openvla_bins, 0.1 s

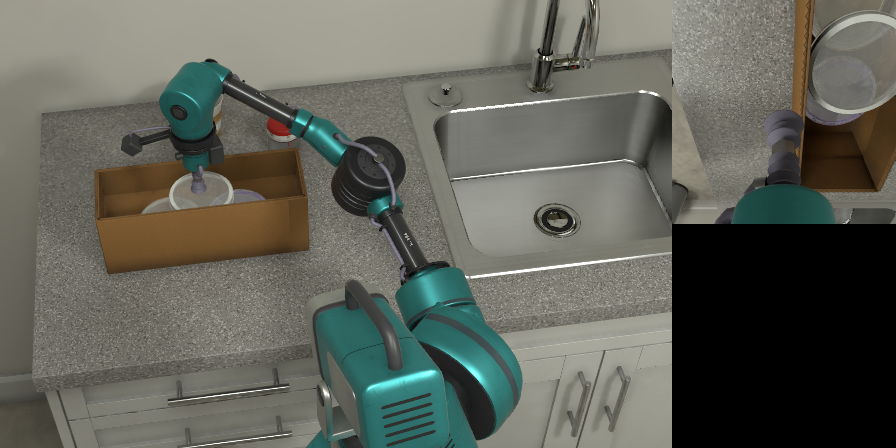R -212 -55 1732, -1 68 73, -39 -68 62, 40. Camera 1427, 0 -68 -73

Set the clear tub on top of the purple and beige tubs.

129 131 124 128 128 128 255
